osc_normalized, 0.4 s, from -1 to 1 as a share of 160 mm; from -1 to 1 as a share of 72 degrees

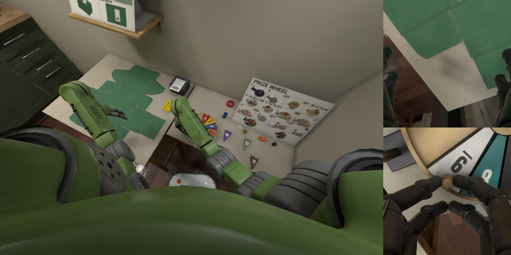R 432 80 49, 1 -2 -100, -63 -78 1, 10, tips 18 -12 146, 18 14 146, -18 8 145, -18 -7 145. L 399 486 146, 0 0 -100, 64 -77 0, 126, tips 18 74 147, 18 -74 147, -18 -74 147, -18 74 147. Base. Camera 94 7 794, 43 3 -90, 8 -100 0

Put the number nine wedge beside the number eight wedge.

[0.000, 0.000, 0.059, 0.000, 0.000, 0.000, 0.51, 0.000, -0.058, 0.001, 0.000, 0.071, 0.000, 0.000, 0.070, 0.006, 0.000, -0.084, 0.007, 0.000, 0.000, 0.000, 0.000, 0.000, 0.000, -1.00, 0.000, 0.000, 0.000, 0.000, 0.000, 0.000, 0.000, 0.000, 0.000, 0.000, 0.000, 0.000, 0.000, 0.000, 0.000]
